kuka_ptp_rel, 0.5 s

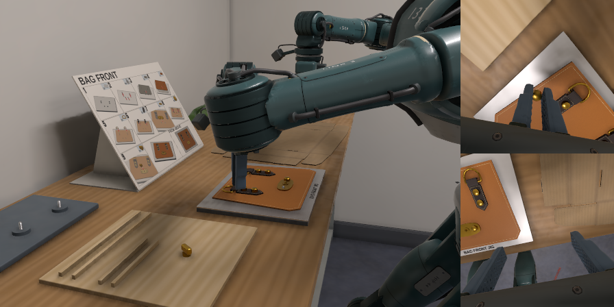R joints 92 71 -85 130 -85 95 -121, 338 -270 167, 0 0 -100, 0 -100 0, 92. L joints 75 23 -84 100 76 -93 110, 425 44 68, 0 1 -100, 55 -84 0, 13. Torso joints 366. Base. Camera 188 841 371, 29 -91 -28, -95 -30 -1

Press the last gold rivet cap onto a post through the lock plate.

L: PTP_REL {A1 -2.34, A2 -13.69, A3 -1.11, A4 -0.13, A5 -2.79, A6 -2.43, A7 22.35}
L: GRIP(0.1)
